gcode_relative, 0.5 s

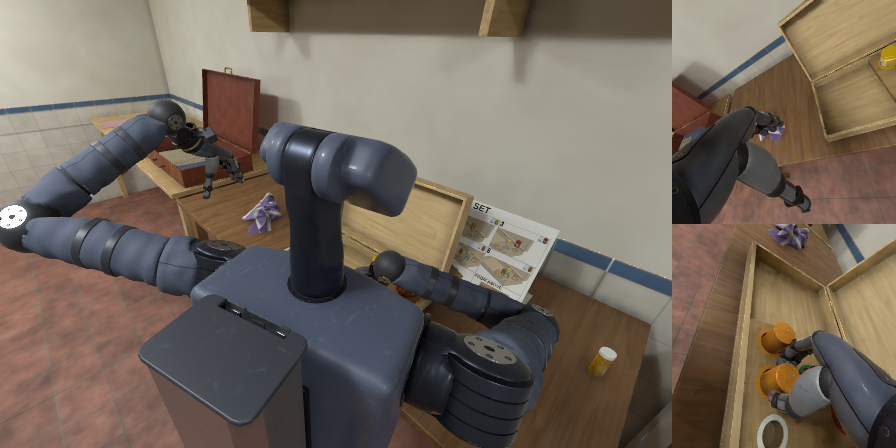R 383 70 68, 0 0 -100, 66 75 0, 34, tips 15 23 124, 24 71 125, 6 73 125, -10 43 56, -22 42 51. L 310 453 354, 0 0 -100, -100 0 0, 96, tips 15 12 123, 21 -106 124, 4 -106 125, -13 -107 122, -28 -104 102. Base. Camera -229 -176 708, 76 40 -51, 48 -88 2

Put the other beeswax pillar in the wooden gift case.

T1 G91 G1 X0.0 Y0.0 Z0.0 A0.0 B0.0 C0.0 S42.2
T1 M100 (thumb) -1.0 -26.2 6.3
T1 M100 (index) 1.7 16.1 2.5
T1 M100 (middle) -0.4 16.6 3.7
